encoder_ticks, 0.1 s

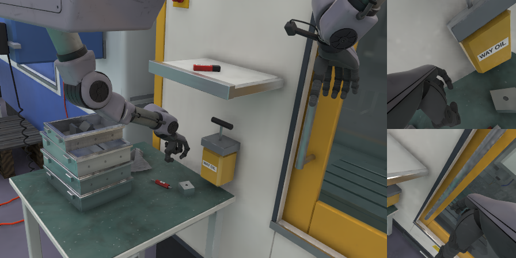R joints -44 128 135 11 -40 120, 446 -292 463, 0 0 -100, 100 0 0, 96, tips 15 -12 123, 26 105 124, 5 106 125, -16 106 122, -40 102 103. L joints 12 -7 53 -12 -29 8, 523 206 78, 0 0 -100, -100 0 0, 17, tips 16 -24 109, 23 -69 110, 5 -43 74, -11 -40 66, -27 -38 60. Torso joints 676. Base. Camera -334 -521 661, 74 56 -37, 63 -77 8
1545,3509,3582,2172,1595,3417,96,15,-12,123,26,105,124,5,106,125,-16,106,122,-40,102,103,2189,1972,2655,1906,1716,2141,17,16,-24,109,23,-69,110,5,-43,74,-11,-40,66,-27,-38,60,676,0,0,2048

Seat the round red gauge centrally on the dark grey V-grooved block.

1565,3503,3591,2197,1595,3393,96,15,-12,123,26,105,124,5,106,125,-16,106,122,-40,102,103,2181,1970,2687,1911,1693,2132,16,16,-25,109,23,-69,110,5,-43,74,-11,-40,66,-27,-38,60,661,0,0,2048
